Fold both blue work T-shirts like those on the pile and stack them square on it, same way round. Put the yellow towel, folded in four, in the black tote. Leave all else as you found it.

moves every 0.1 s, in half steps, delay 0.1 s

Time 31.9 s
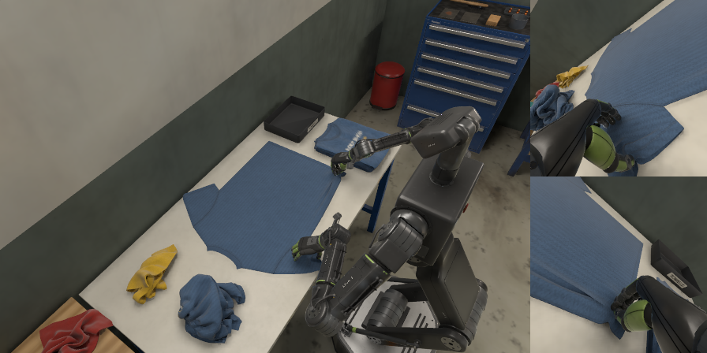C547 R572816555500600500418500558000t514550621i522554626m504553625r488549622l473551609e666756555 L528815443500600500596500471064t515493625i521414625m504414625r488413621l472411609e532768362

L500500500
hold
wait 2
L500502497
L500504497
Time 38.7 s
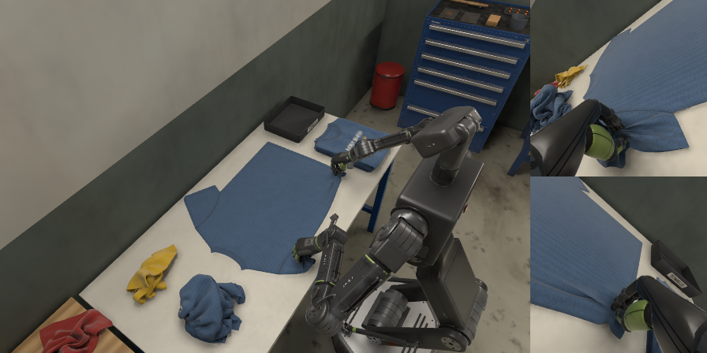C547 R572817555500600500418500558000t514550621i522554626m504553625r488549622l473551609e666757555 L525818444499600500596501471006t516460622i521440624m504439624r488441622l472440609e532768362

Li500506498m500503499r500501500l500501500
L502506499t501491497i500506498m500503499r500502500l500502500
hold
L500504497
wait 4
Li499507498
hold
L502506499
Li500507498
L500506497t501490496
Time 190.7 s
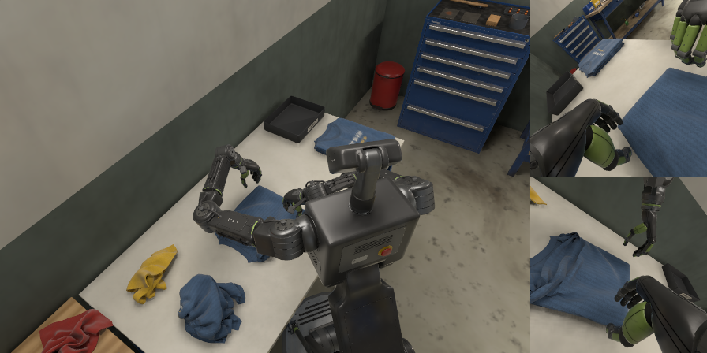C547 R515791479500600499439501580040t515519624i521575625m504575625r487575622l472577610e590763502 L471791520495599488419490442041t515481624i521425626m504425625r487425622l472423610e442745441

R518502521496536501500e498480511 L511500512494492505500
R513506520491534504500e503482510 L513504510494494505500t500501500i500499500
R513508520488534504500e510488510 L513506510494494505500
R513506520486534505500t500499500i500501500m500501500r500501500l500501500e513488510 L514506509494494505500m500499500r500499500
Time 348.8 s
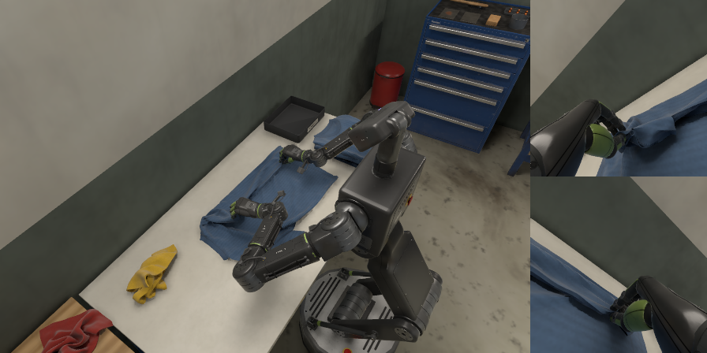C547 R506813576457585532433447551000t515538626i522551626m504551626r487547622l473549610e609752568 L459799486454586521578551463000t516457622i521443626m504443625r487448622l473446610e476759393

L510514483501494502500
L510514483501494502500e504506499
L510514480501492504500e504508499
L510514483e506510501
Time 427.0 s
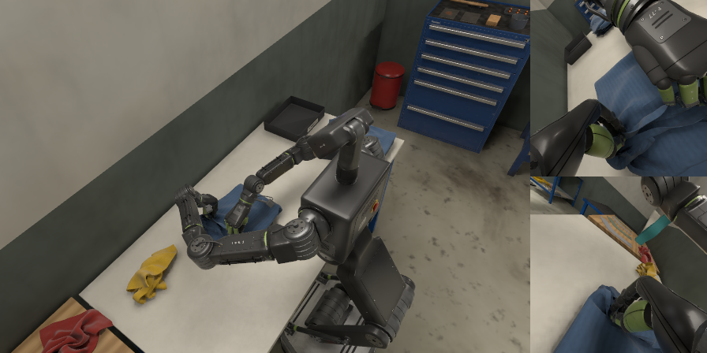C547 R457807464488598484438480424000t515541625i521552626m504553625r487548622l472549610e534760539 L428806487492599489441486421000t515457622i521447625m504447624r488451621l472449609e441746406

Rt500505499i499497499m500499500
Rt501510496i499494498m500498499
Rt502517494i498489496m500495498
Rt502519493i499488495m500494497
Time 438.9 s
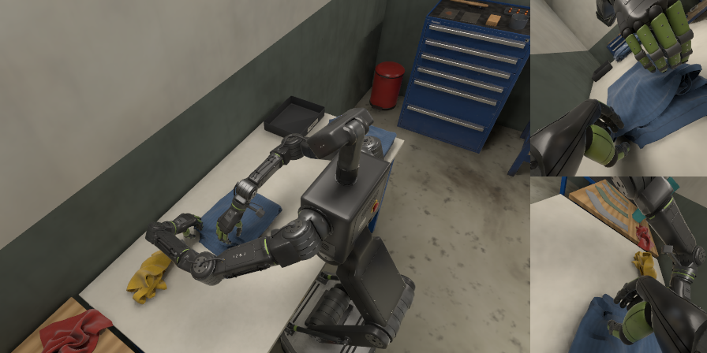C547 R454796455500600500420500440031t515524624i521570625m504570625r487571622l472572610e519748529 L413808470515597519442524422026t515474624i521433625m504433625r488433621l473431609e444754396

R517484517500536500500 L506470505493500508500
R517486517500538500500t500498500i500502500m500502500r500501500 L508470504492500506500t500502500i500498500m500498500r500498500l500497500
R517486517500538500500i500501500 L510470507494500505500
R519486519500536500500i500502500r500501500l501502500 L509472508494500505500t500503500i500498500m500497500r500498500l500498500
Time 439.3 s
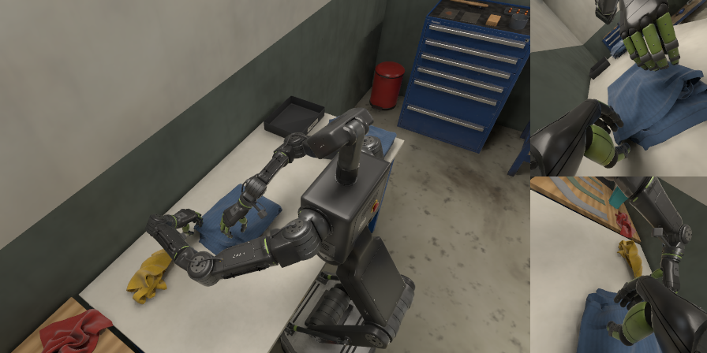C547 R458793458500600499407499464034t515522624i521572625m504572625r487572622l472574610e521750532 L414803470511598514441517421030t515475624i521430625m504431625r488430621l473428609e443749394

R519484519502536499500i500501500 L508470507492500506500
R517484517502536499500t500499500i500501500m500501500r500502500e496496498 L508470507492500506500t500503500i500497500m500497500r500497500l500498500
R516484515500536500500e495496496 L508470507492500506500r500498500
R517484517500536500500t500498500i500501500m500502500r500502500l500501499e495500494 L509472506492500506500t500502500i500498500m500498500r500498500l500497500
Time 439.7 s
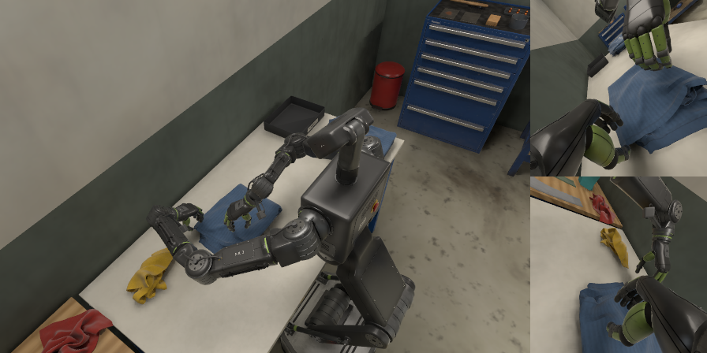C547 R461790462500600500401500490037t515521624i521573625m504573625r487574622l473576610e522750532 L415797472506599508440510420036t515478624i521428625m504428625r487427621l473426609e442746393

R519484519500536500500e496504491 L508470507494500505500
R519484519500536500500t500498500i500502500m500502500r500501500l500502500e493498490 L508470507494500505500t500503500i500498500m500498500r500498500l500497500
R517486517502536499500e492500489 L509470508492502506500
R517486517502536499500r500501500e492500489 L508474507492500506500r500498500
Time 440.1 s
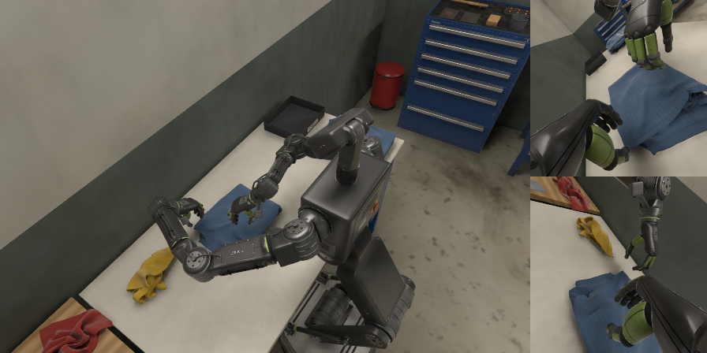C547 R464787466500600499402500517040t515519624i521574625m504575625r487575622l473577609e521750531 L416791473503600503440504420040t515480624i521426625m504426625r487425621l473423609e441743394

R516492518496534498500e498508491 L507480512492494503500
R513496520492534499500t501499500i500501500l500501500e503512498 L507490517491490502500i500499500m500499500
R513498520490534497500e502502503 L508494521488488501500
R513498520489532496500t500499500m500501500r500501500e500488507 L507496520488488501500t500501500r500499500l500499500
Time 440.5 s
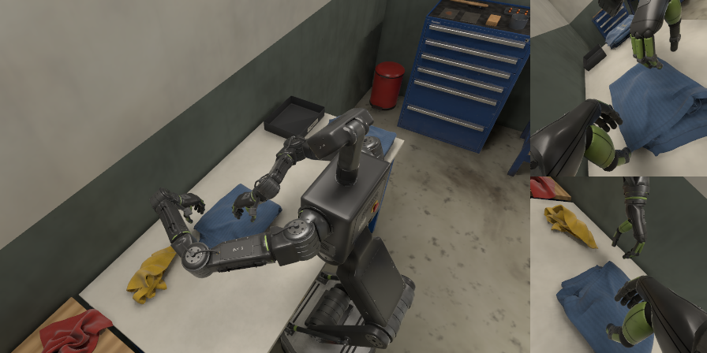C547 R467786470501600495410503543042t515519624i521576625m504575625r487576622l473578610e521752530 L417788475500600496444497417042t515482624i521425625m504425625r487424621l473422609e440740396

R511498522489532498500e501482512 L505494521488488501500
R513500520489534498500t500499500e501480514 L505496521491488502500i500499500m500499500
R513498520489534496500e500480513 L507496520491488502500
R513498520489534496500t500499500i500501500m500501500r500501500l500501500e500482510 L507494520488486501500t500501500r500499500l500499500
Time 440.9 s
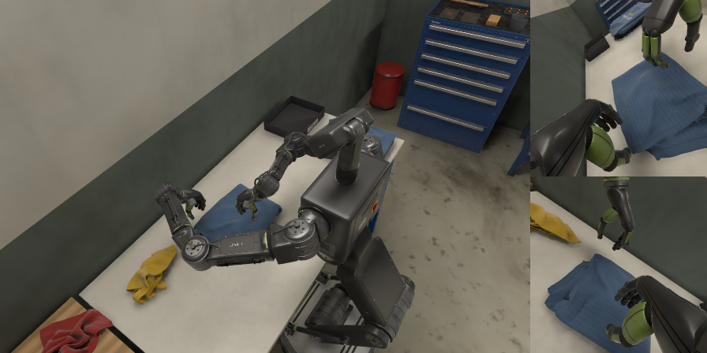C547 R469786474500599486423509563043t515518624i521576625m504576625r487577622l473579609e521749532 L417788480501599488452490413044t515482624i521424625m504424625r487423621l473421609e439738401

R513498520490534497500e502482513 L507494520488486501500
R514498522489534498500t500499500i500501500e503480515 L507496520488488501500i500499500
R514498522488532497500e506478518 L506496518488488501500
R513498520489532496500t500499500i500501500r500501500l500501500e504482512 L507494520490488500500t501501500m500499500r500499500l500499500
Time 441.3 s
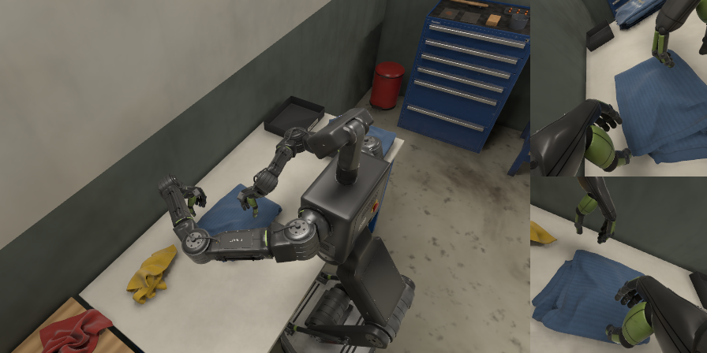C547 R471786478498598478442517580045t515517624i521577625m504577625r487577622l473579610e521745535 L418787483502598479460482410045t514483624i521423625m504423625r487422621l472421609e439737406

R513498520489534496500e505480514 L505494521491488502500
R513498520490534497500t500499500m500501500e506480515 L505496521490488503500
R514498522489534498500e509478518 L507496520488488501500
R514498522489534498500i500501500r500501500l500501500e509482516 L507496520488486501500t500501500i500499500m500499500l500499500
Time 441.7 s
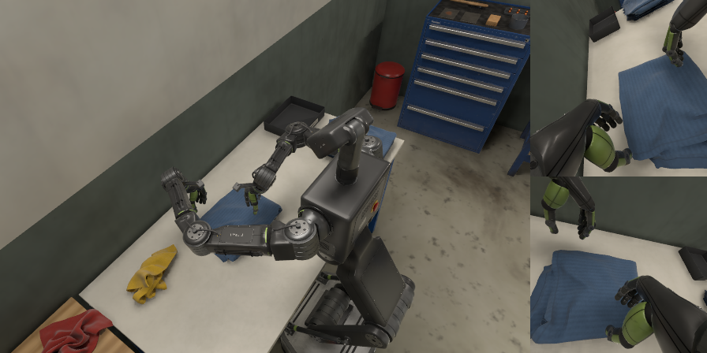C547 R473786482494596471464525590046t515516624i521578625m504578625r487578622l473580610e523741538 L419787488504596472469474409046t515484624i521423625m504422625r487422621l472420609e440735412

R514498519489534496500e508482514 L507496520490486500500
R513498520489534496500t500499500m501501500e508478514 L507494520490488500500r500499500
R513500520489534498500e511476519 L506496518488488501500
R514498519489530498500m500501500e512480516 L506494518490488503500
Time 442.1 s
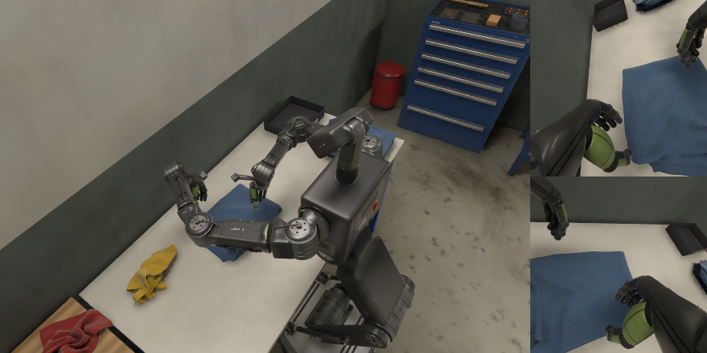C547 R475786487488593465489533594047t515516624i521578625m504578625r487579622l473581610e524736542 L420786491507593464478467408048t515484624i521422625m504421625r487421621l472419609e441733419

R511498512493518498500e508486511 L506496511
hold
L503498500500500500500
hold
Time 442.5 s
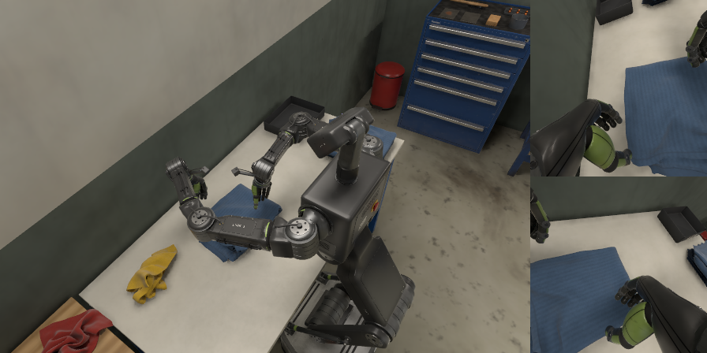C547 R476786489485592463500538593048t515515624i521578625m504579625r487579622l473581610e526733544 L420786493508592461482463409048t515484624i521422625m504421625r487421621l472419609e441732423

hold
B500500499
B499502493
B498506480
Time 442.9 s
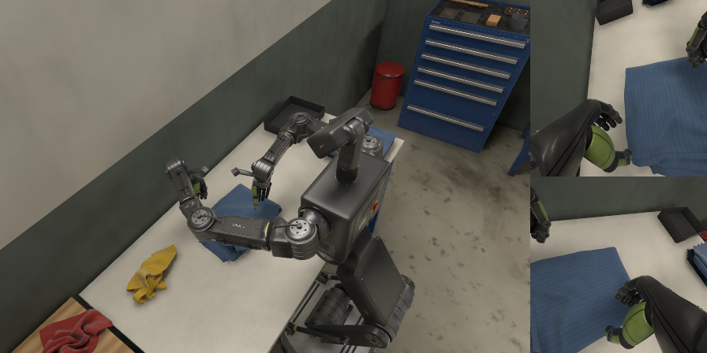C547 R476786489485592463500537593048t515515624i521578625m504579625r487579622l473581610e526733544 L420786494508592461482463409048t515484624i521422625m504421625r487421621l472419609e442732423

B497511466
B496515453
B495518442
B495520434
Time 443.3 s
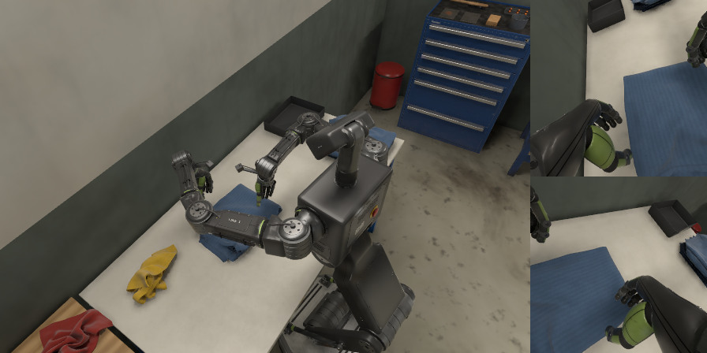C547 R481786493481592465510537592048t515515624i521578625m504579625r487579622l473581610e534733543 L425786504503592461472463411048t515485624i521422625m504421625r487421621l472419609e439732430

B495521429
R501498502 B494522426
B494523425
B494522430
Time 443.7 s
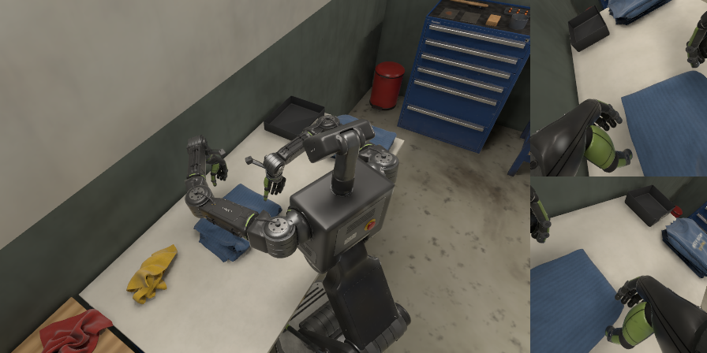C547 R490786499474592470530537588048t515515624i521578625m504579625r487579622l473581610e553733537 L438786522495592461453463420048t515485624i521422625m504421625r487421621l472419609e436732446

B495520436
L500498497 B496517445
B496514454
B497509468
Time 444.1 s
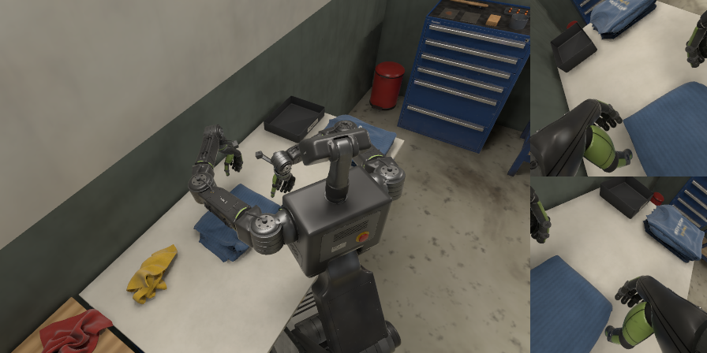C547 R499786503469592475545537581048t515515624i521578625m504579625r487579622l473581610e568733528 L452786535488592463439463430048t515485624i521422625m504421625r487421621l472419609e436732462

B498505482
hold
hold
hold
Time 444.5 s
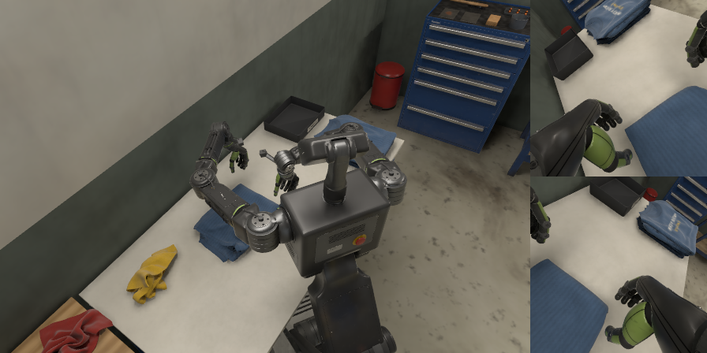C547 R501786504468592477549537579048t515515624i521578625m504579625r487579622l473581610e573733524 L456786538486592463436463432048t515485624i521422625m504421625r487421621l472419609e437732467

hold
R497512500 L503512498
R496526501 L505526496
R495534504 L506532498
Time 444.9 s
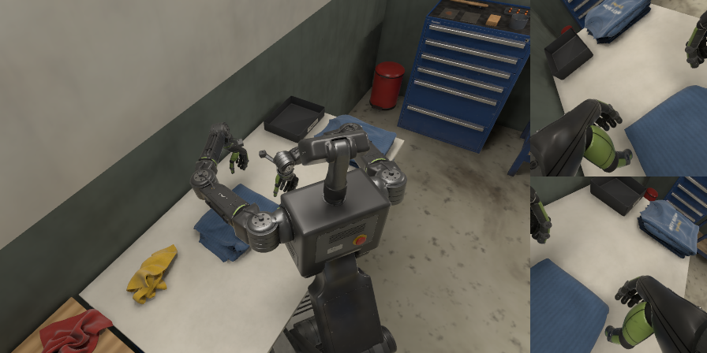C547 R501788504468592476549537579048t515515624i521578625m504579625r487579622l473581610e573734524 L456788538486592463436463432048t515485624i521422625m504421625r487421621l472419609e437732466

R495534504 L506532501
R494532502 L506532498
R494532502 L505534496
R496536501 L505538496
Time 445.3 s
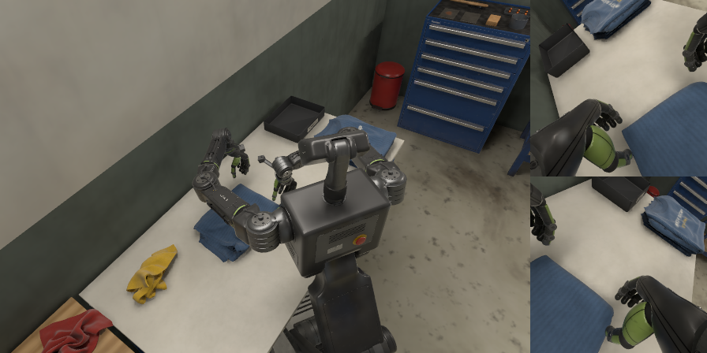C547 R499796505468592476549537579048t515515624i521578625m504579625r487579622l473581610e572738523 L457795538486592463436463432048t515485624i521422625m504421625r487421621l472419609e438736467

R497540502 L503540498
R498544501 L505544496
R498544501e495518494 L505542496
R500540500 L503540498
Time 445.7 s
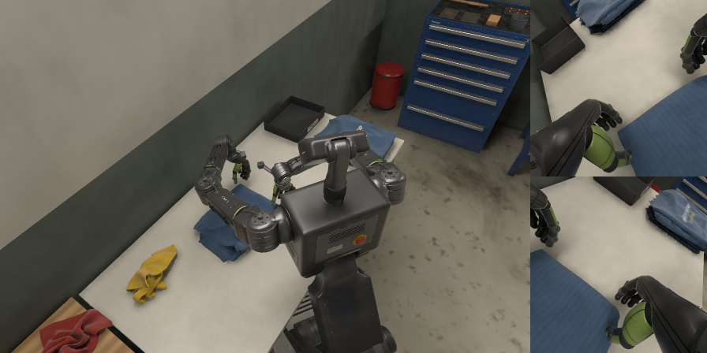C547 R498805505468592476549537579048t515515624i521578625m504579625r487579622l473581610e571743522 L457805537486592463436463432048t515485624i521422625m504421625r487421621l472419609e440741467

R502532499 L502532499
R502532499 L503532498
R502530499 L503528498
R502516499 L500518497
